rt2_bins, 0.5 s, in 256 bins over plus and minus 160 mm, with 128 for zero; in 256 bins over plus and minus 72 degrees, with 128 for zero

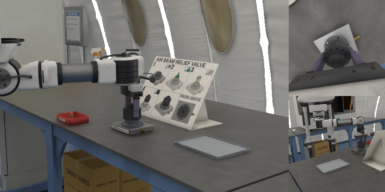R 731 314 76, -1 1 -100, 10 -100 -1, 70. Base. Camera 231 -1321 464, 31 93 -18, 95 -32 0

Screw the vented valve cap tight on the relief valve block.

0 127 128 128 128 128 23 117 128 128 128
